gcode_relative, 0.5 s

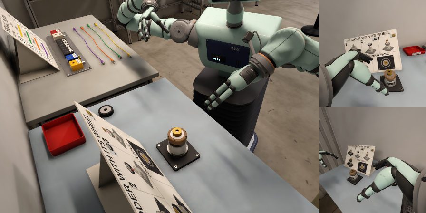R 392 -186 270, 24 74 -62, 97 -22 10, 81, tips 13 -10 103, 18 89 104, 3 90 105. L 565 123 226, 9 -57 -81, -99 4 -13, 81, tips 13 10 103, 18 -89 104, 3 -90 105. Base. Camera 1042 286 619, -61 -45 -65, -55 83 -6

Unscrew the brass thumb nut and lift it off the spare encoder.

T2 G91 G1 X-14.0 Y2.5 Z-18.6 A4.1 B6.8 C0.4 S80.6
